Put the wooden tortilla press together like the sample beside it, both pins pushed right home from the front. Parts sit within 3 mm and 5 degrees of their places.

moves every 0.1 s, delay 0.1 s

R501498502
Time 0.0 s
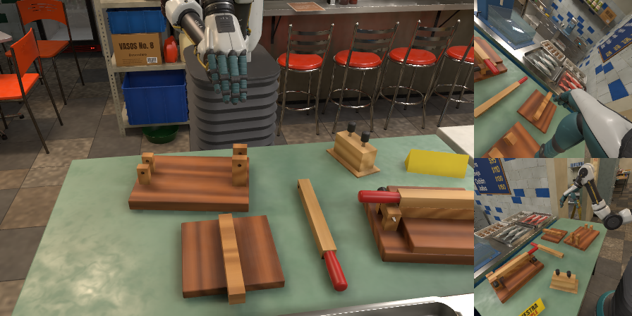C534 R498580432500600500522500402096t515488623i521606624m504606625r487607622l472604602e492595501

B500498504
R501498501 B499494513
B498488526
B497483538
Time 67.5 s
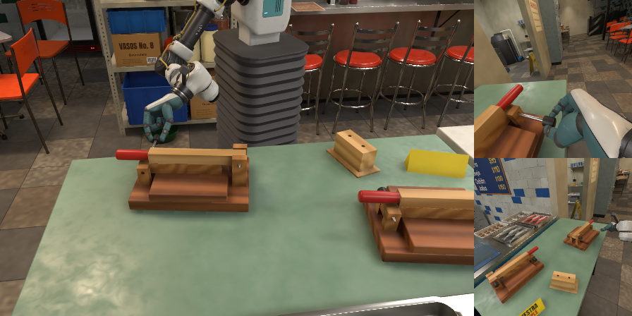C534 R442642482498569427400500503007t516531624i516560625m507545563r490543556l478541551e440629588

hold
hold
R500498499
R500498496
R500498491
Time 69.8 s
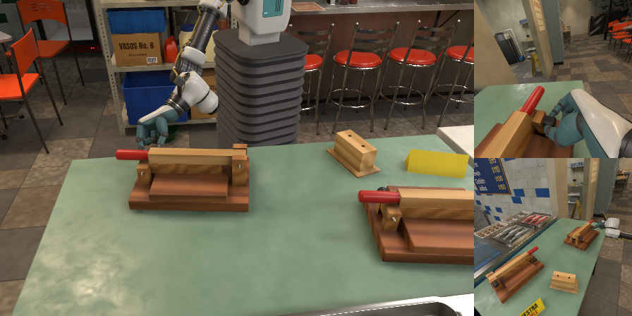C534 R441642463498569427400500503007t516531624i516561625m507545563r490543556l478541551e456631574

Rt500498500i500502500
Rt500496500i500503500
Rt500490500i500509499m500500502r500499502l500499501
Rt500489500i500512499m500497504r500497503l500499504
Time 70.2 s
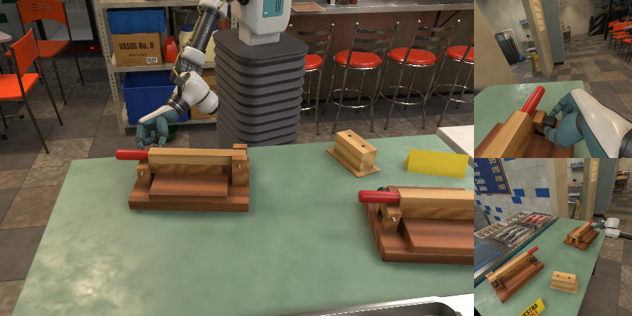C534 R441642462498568427400500503011t515529624i515564626m507545563r490543556l478541551e456631574

Rt500493501i500509500m499498508r500498506l500499503
Ri500503500m499499507r500499504l501499505
R500496503m500501506l501499504
R500494506i500499500m500501504r500500502l501499504
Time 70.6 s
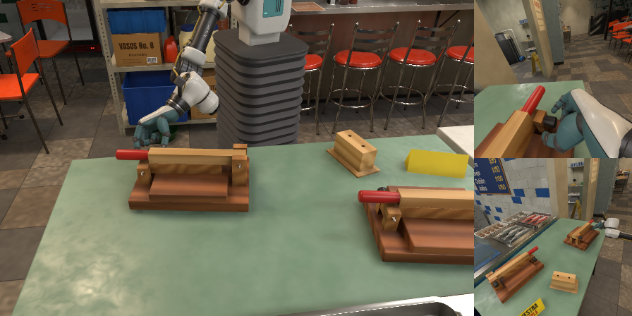C534 R441642462498568427400500503025t515519625i515575625m506542570r490540561l478540555e456631573

R500488511r500500502l500500502
R501481517r500500502
R501474521r500500502l500500501
R500467524r500500502
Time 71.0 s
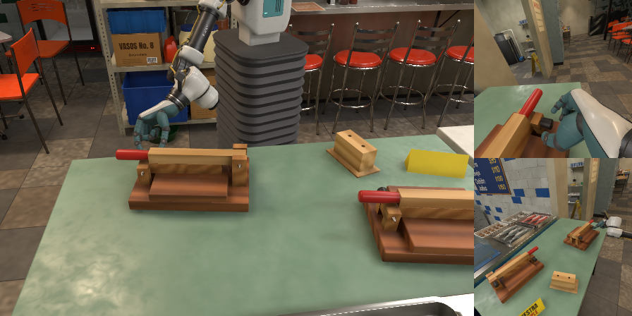C534 R441638466498568427400500503025t515519625i515574625m506543574r490540564l478539559e452630576

R500464523
R501463520
R501468516
R501477511
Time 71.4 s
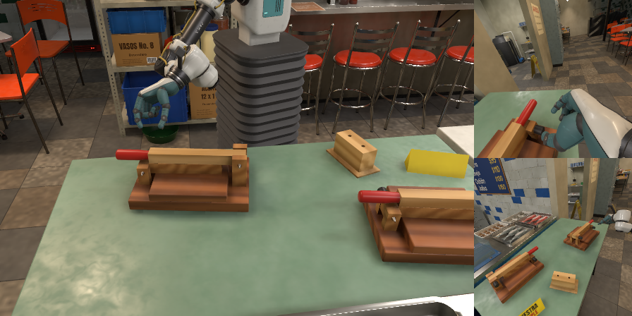C534 R441625475498568427400500503025t515519625i515574625m506543574r490540566l478539560e441624578

R501486507
hold
hold
hold
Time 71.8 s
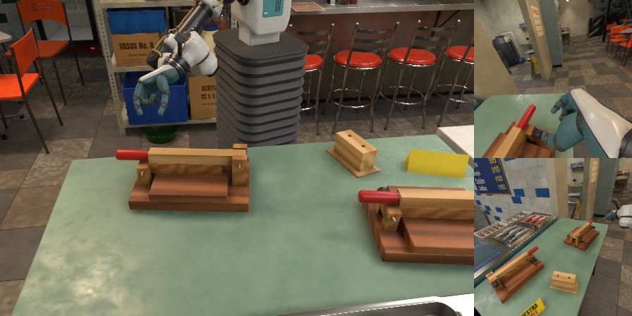C534 R441618478498568427400500503025t515519625i515574625m506543574r490540566l478539560e436620578

hold
hold
hold
hold
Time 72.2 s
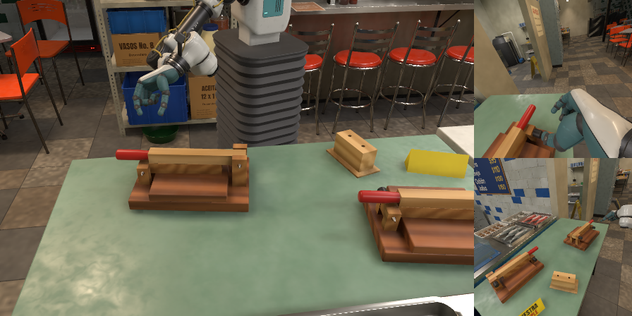C534 R441619478498568427400500503025t515519625i515574625m506543574r490540566l478539560e436620578

hold
hold
hold
hold
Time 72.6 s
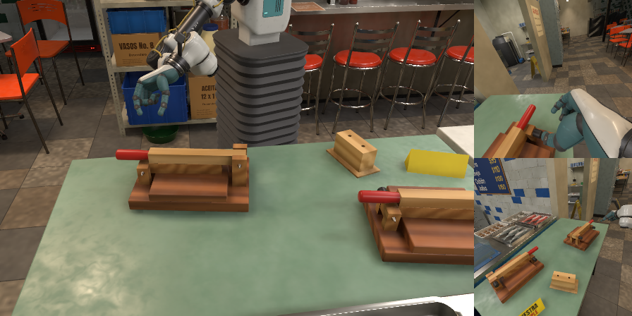C534 R441619478498568427400500503025t515519625i515574625m506543574r490540566l478539560e436620578

done
